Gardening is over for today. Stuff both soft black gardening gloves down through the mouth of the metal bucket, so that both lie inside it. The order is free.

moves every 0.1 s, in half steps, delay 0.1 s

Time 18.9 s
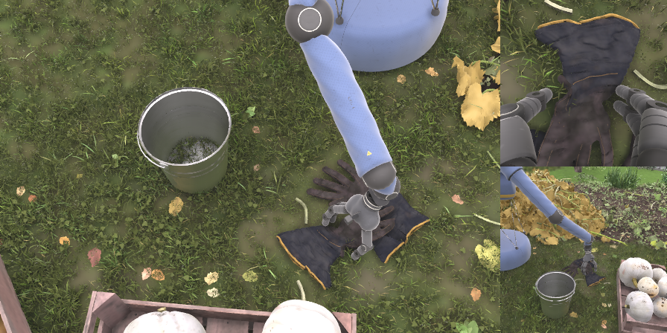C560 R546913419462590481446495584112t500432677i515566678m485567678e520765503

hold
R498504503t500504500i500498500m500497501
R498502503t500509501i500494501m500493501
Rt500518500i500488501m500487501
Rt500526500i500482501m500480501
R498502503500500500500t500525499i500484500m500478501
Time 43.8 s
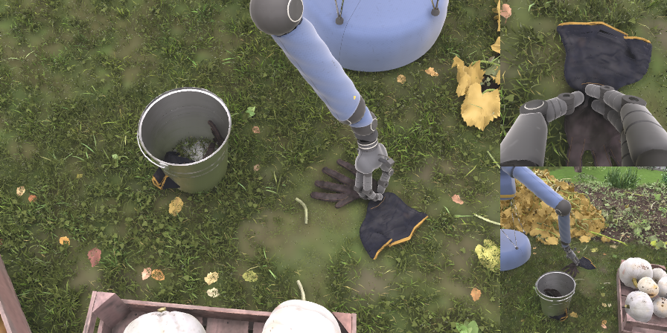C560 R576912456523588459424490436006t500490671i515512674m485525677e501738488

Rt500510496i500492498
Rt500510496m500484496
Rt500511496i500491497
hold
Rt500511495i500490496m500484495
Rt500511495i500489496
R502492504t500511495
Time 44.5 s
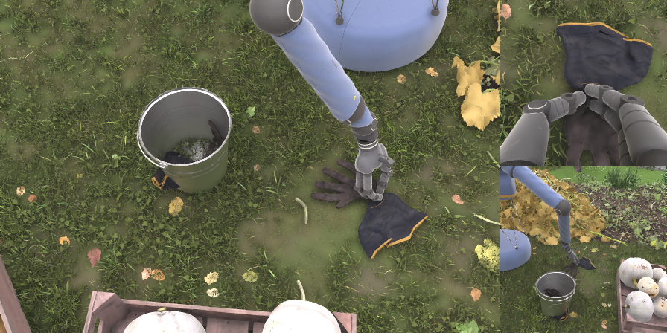C560 R576912456523588458424490436001t500492672i515511675m485520677e501738488

R502484504t500512495
R503476502i500488496m500485495
R502470501500502500500
R497458498t500508497i500491497m500491497
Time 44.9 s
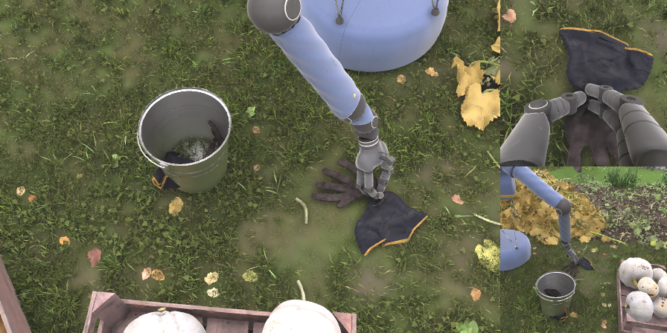C560 R576909457523588459424490436000t500493673i515512676m485516676e499736487

R492444497498506499500t500503499i500495498m500496499
R488434496495516494500t500505499i500494498m500495499
R482430497493526489500t500508497i500492497m500492497
R479424494491530488500t500510495i500490496m500490496
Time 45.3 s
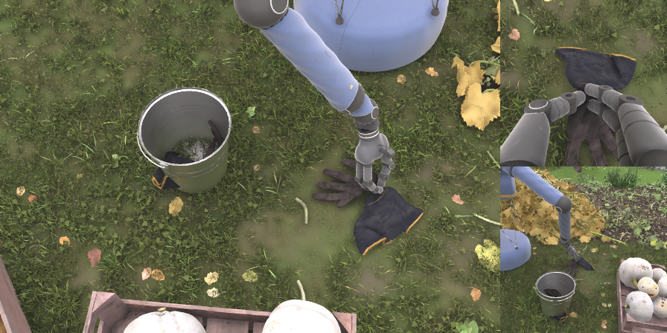C560 R574897456521587455418491443000t500492674i515511677m485517677e492729486

R476416492490532487500t500513494i500488495m500488495
R473412492490532487500t500514493i500486495m500486495
R468410493489534489500t500515492i500486494e445470513
R459404494489534489500m500486495
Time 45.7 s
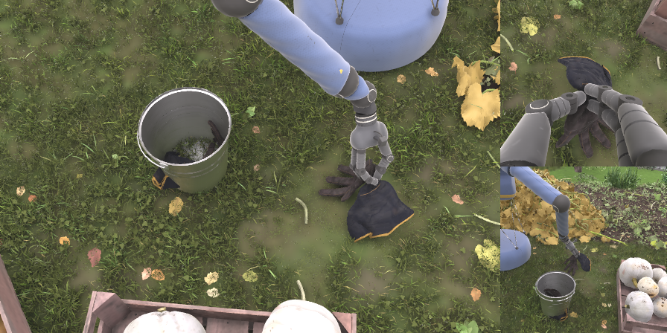C560 R569879454517581444407495464000t500493674i515511677m485515677e479723489

R452404496489530489500i500485494
R444406494491526493500t500516492
R440410496492522497500
R431414497494520498500
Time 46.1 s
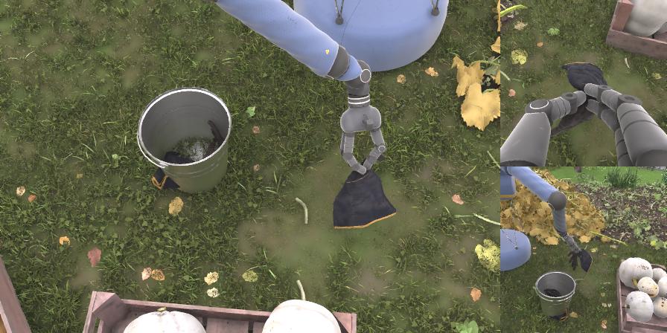C560 R558859453509576436401500485000t500493674i515510677m485514677e465714493

R428418498496516499500i500485493
R427418496496514502500m500487494
R426418498496514502500
R426420498494514501500
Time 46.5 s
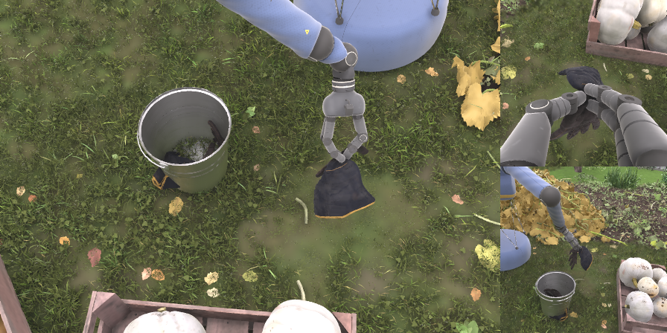C560 R542842453502575433400500497000t500493674i515510677m485514677e449704502

R426420498496514499500
R426420501497516500500e438450551
R424418500496516502500
R424422500496514502500
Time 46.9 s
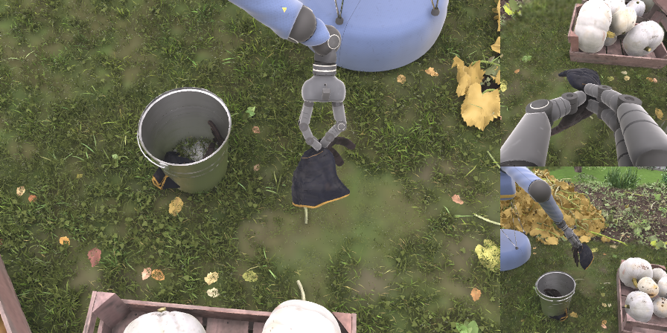C560 R526825452495573432400500508000t500493674i515510677m485514677e434693513

R421426504497514500500
R417430509496516499500
R415434512494518501500
R411442517496518502500
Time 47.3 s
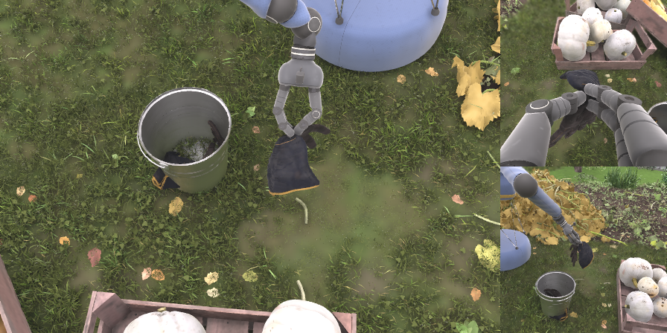C560 R508810454487571431402501519000t500493674i515510677m485514677e421684528

R408448520497518500500
R405456528500520500500
R401462532500522500500
R403472536502522501500
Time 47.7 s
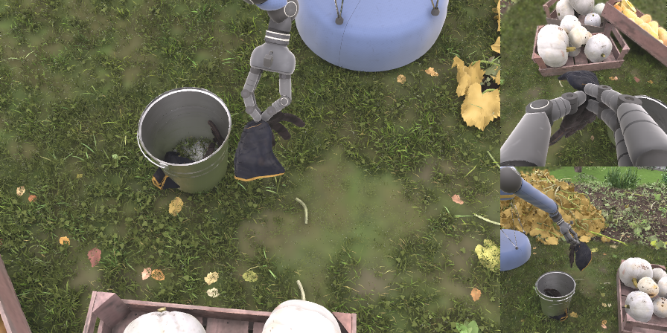C560 R485799460477570433406501534000t500493674i515510677m485514677e409675550

R403478541503520500500e467478578
R406486543503520500500e471482576
R403492546503522500500e476484573
R403496546503522500500
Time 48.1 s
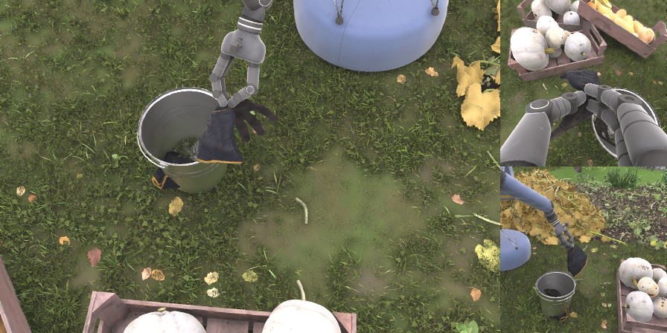C560 R467797468469571438411501546000t500493674i515510677m485514677e404671563

R405504550503520500500
R407504552503520500500
R407504552503520500500e487482566
R416504546503518500500e490486558
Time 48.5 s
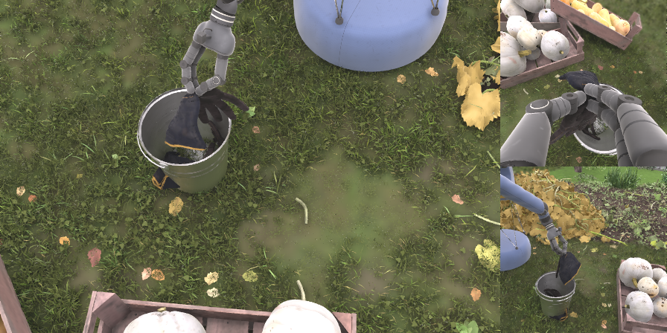C560 R446798479460573445419501559000t500493674i515510677m485514677e400666578

R427502542503516500500e490490548
R445502531503512500500
R464500520500508500500
R484498511500504500500
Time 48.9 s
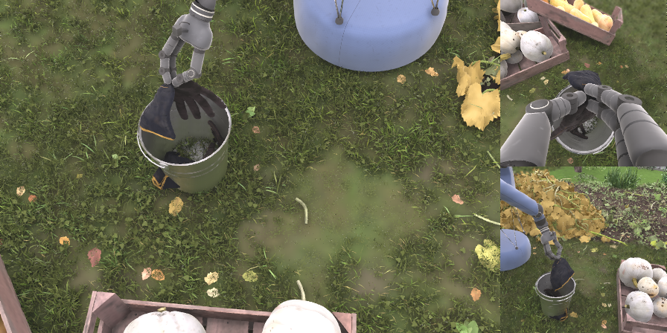C560 R432799487455574450426500567000t500493674i515510677m485514677e399663589

hold
hold
hold
hold
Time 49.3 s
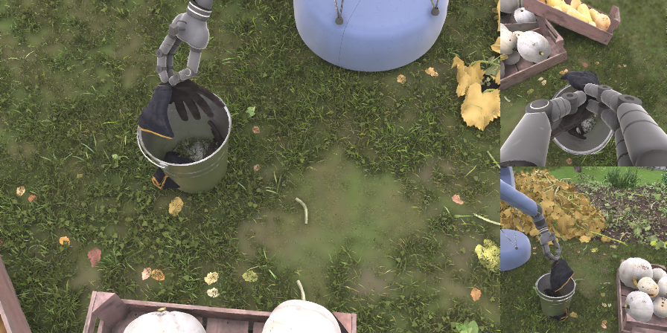C560 R431799488455574451426500568000t500493674i515510677m485514677e399663590

hold
hold
R503496500
hold
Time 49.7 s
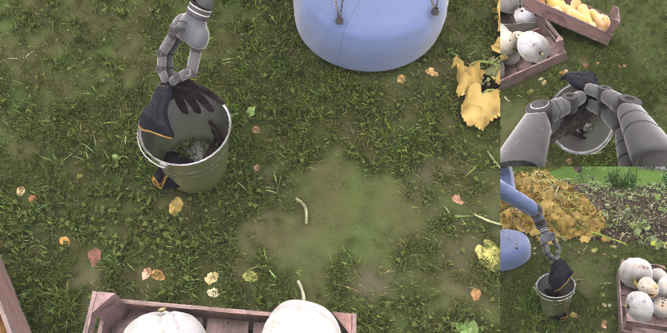C560 R431799488455574451426500568000t500493674i515510677m485514677e399663590

hold
hold
hold
hold
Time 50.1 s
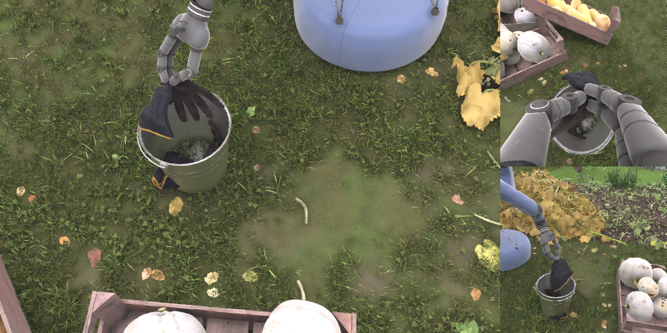C560 R431799488455574451426500568000t500493674i515510677m485514677e399663590

hold
R502514501501500498500
R501534498505500496500
R501558498508500493500e505516458
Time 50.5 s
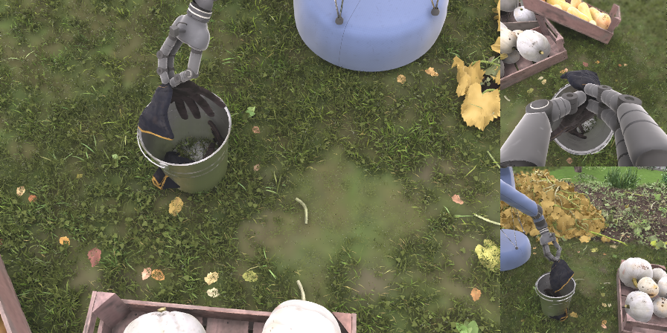C560 R431802488456575451426500568000t500493674i515510677m485514677e399663589

R501576498510500490500e506522449
R501590498511500489500e510522432
R502598497514500488500e519526423
R501602496514498488500
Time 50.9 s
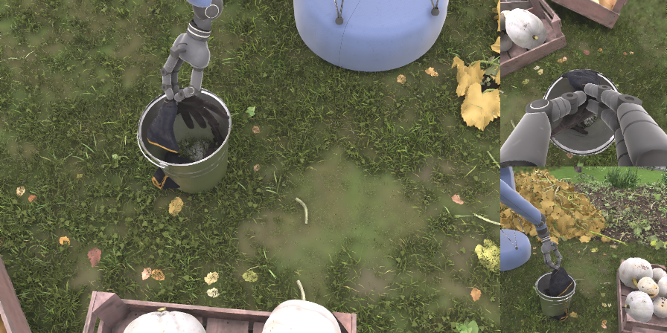C560 R431820487461582457426500568000t500493674i515510677m485514677e400667578

R500600497514498488500
R498600499513500487500
R497598498513500487500
R496600495514500488500
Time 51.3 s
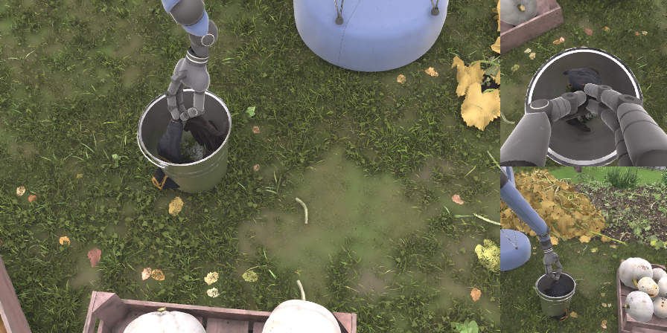C560 R431843487469588465426500568000t500493674i515510677m485514677e405672560

R496596495514500488500
R495584494510500490500
R492574494508500493500
R493568492e543542432
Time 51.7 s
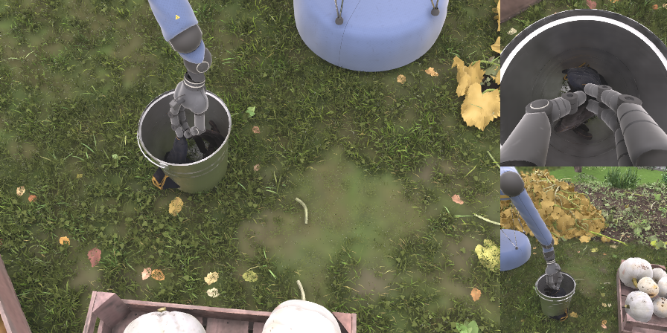C560 R430864486476593473426500568000t500493674i515510677m485514677e412681543

R493568489502500497500e546546434
R491566488502500497500e544550443
R491564493502500497500e543550447
R495548494502500497500e533544465
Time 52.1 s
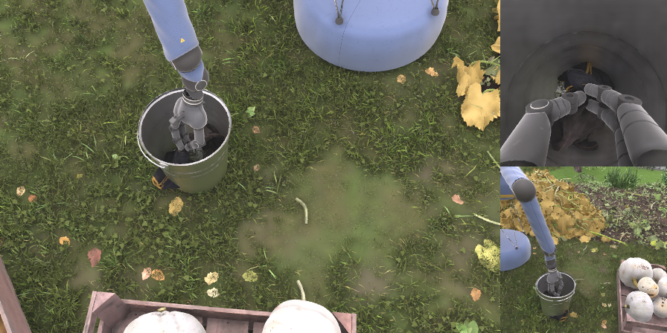C560 R428879483478595476426500568000t500493674i515510677m485514677e421690531

R496530492e518536486
R496514499
Rt500514493i500486494m500489495
Rt500509496i500491496m500493497
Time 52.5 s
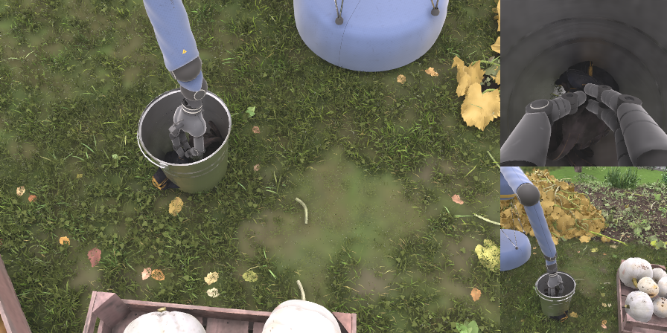C560 R427886482479595477426500568000t500493674i515510677m485514677e425696527

Rt500505499i500494498m500496499
hold
Rt500506498
R499496502i500493497m500494498
R498496503t500507497
hold
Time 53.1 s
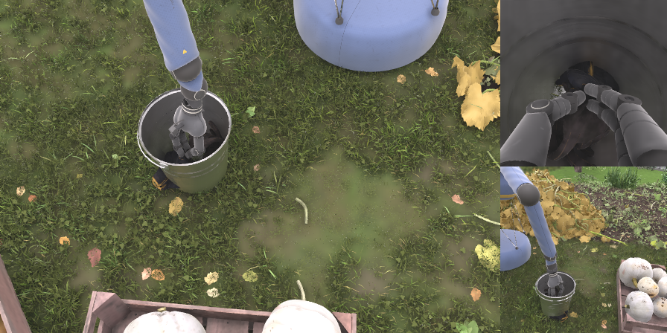C560 R427886482479595477426500568000t500492675i515511678m485515677e425696527

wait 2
Rt500503498i500496498m500496498
Rt500488501i500510500m500508500
Rt500477502i500525501m500521501
Rt500471502i500524501m500523501
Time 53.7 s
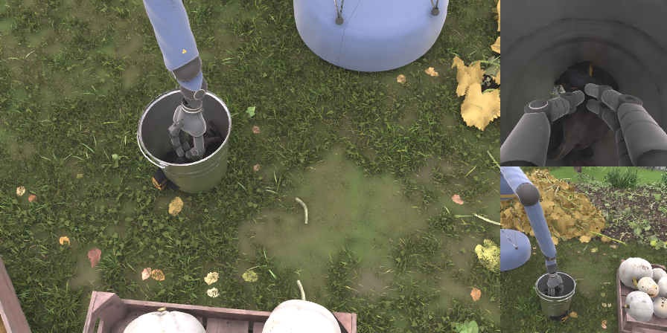C560 R427886483479595477426500568006t500487675i515513677m485518677e424696527

Rt500475501i500523501m500519501
Ri500512500m500510500
hold
hold
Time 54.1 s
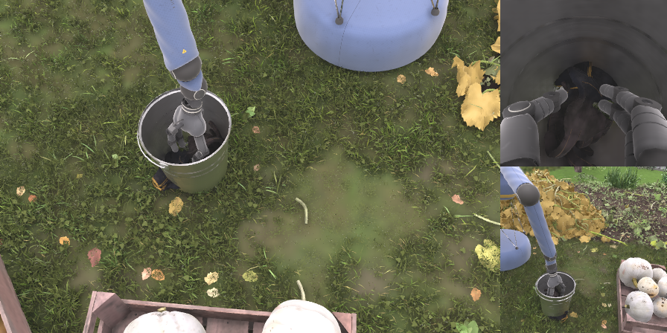C560 R427886483479595477426500568058t500459677i515539678m485540678e424696527

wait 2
R503486502499500502500
R505470506498500503500e484492521
R509448512494500505500e468482541
R509426517491500508500e460468552
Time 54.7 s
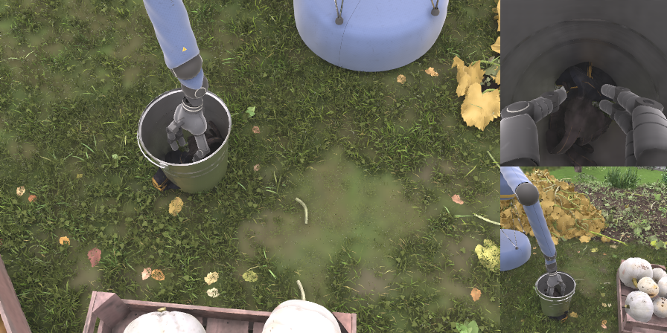C560 R428883483478595476426500568060t500458677i515540678m485541678e423695529

R517410518490500510500e462454549
R520400520487500510500
R521394522486500512500
R520394523486500512500
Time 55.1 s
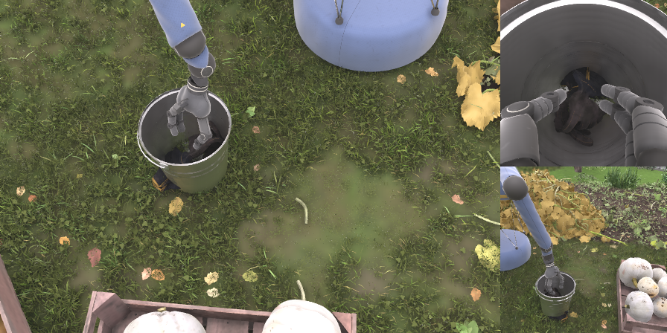C560 R431866487472591469426500567060t500458677i515540678m485541678e414685541

R523396526486500512500t500492500i500508500m500508500
R525398530486500512500t500484500i500517500m500516500
R527398531487500510500t500477500i500524500m500524500e475458559
R527400534491500508500t500477499i500524499m500524499
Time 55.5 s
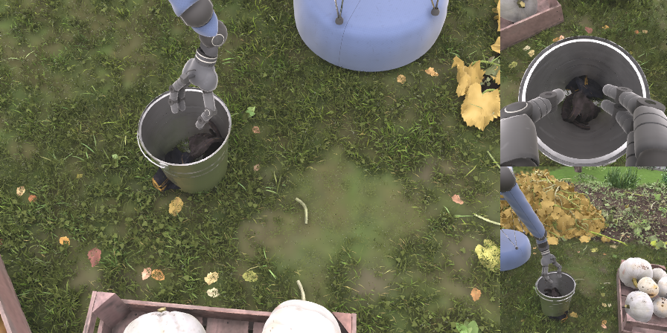C560 R435844492464585461426500567073t500451677i515546679m485547679e408673553

R530406533492500507500t500484499
R530416533494500505500
R525432530494502505500m500503500
R517452521
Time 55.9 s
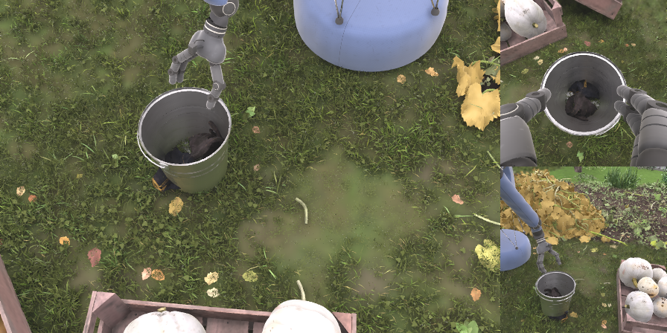C560 R442822499460580455426500567118t500429676i515570678m485570678e403663567

R511474511
R505488506499500502500
hold
R500498500
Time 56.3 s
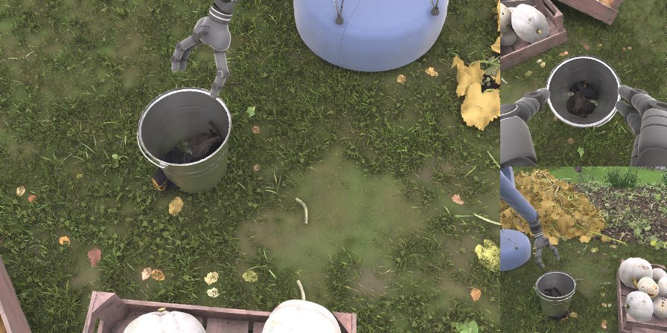C560 R444817501459579455426500567120t500428676i515570678m485571678e403662569

hold
hold
hold
R503498500
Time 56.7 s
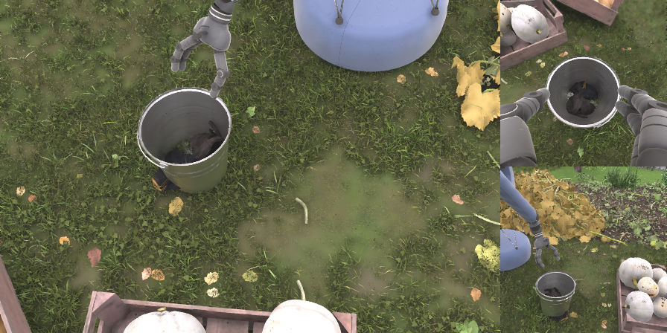C560 R444817501458579454426500567120t500428676i515570678m485571678e403662569

hold
hold
hold
hold
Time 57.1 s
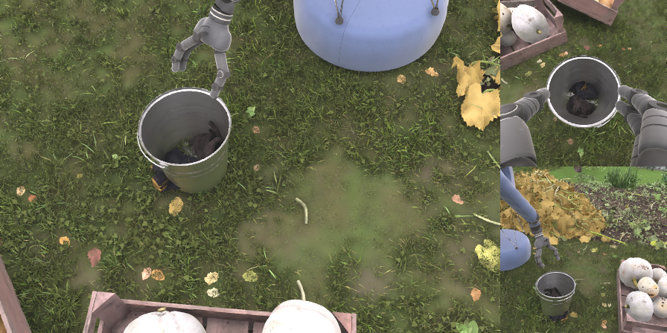C560 R444817501458579454426500567120t500428676i515570678m485571678e403662569

hold
hold
hold
hold
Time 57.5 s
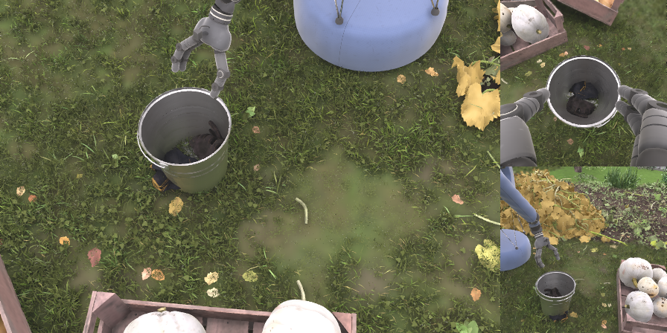C560 R444817501458579454426500567120t500428676i515570678m485571678e403662569

hold
hold
hold
hold
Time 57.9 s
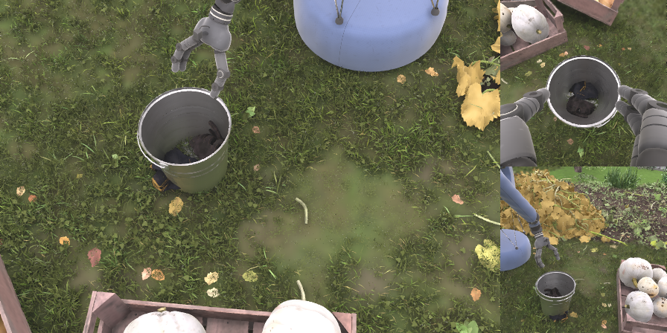C560 R444817501458579454426500567120t500428676i515570678m485571678e403662569

hold
hold
hold
hold
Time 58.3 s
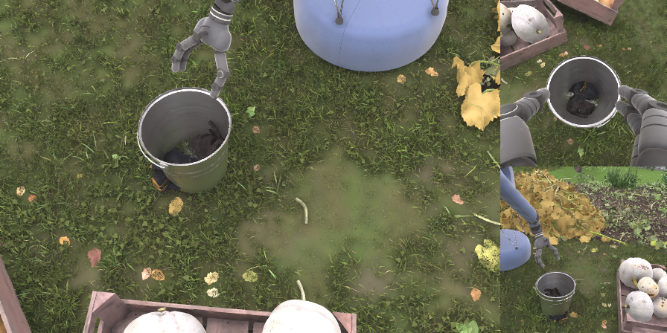C560 R444817501458579454426500567120t500428676i515570678m485571678e403662569

done
